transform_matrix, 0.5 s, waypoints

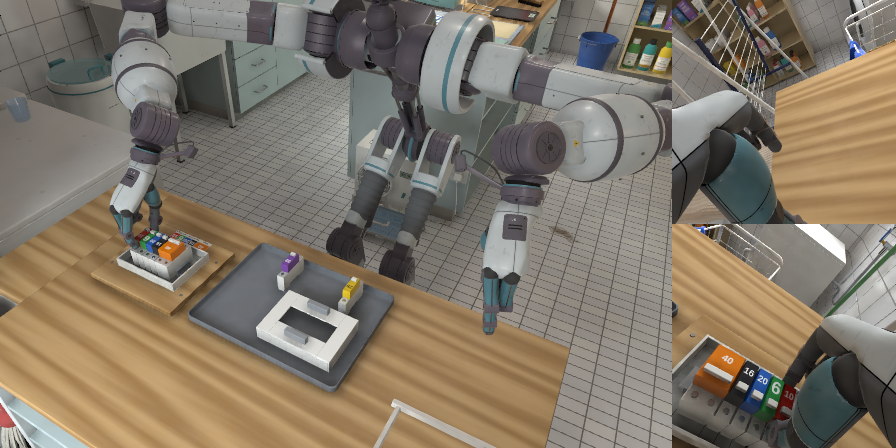R 763 -248 84, 1 0 -100, 100 6 1, 23, tips 21 27 153, 22 86 155, 9 55 79. L 651 502 218, -1 0 -100, -93 -37 1, 61, tips 21 -3 153, 21 -113 155, 9 -54 93. Camera 1287 603 848, -66 -42 -63, -54 84 1
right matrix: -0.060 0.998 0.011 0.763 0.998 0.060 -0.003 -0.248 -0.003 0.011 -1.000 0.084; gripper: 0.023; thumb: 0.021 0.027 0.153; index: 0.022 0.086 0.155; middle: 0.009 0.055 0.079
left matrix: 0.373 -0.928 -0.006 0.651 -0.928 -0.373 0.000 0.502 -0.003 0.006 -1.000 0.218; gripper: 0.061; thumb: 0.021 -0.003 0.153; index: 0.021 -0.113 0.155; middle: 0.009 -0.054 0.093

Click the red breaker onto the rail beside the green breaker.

right matrix: -0.060 0.998 0.007 0.763 0.998 0.060 -0.006 -0.249 -0.006 0.006 -1.000 0.089; gripper: 0.008; thumb: 0.023 0.039 0.151; index: 0.024 0.074 0.152
left matrix: 0.373 -0.928 -0.009 0.654 -0.928 -0.373 0.001 0.502 -0.004 0.008 -1.000 0.217; gripper: 0.060; thumb: 0.021 -0.002 0.153
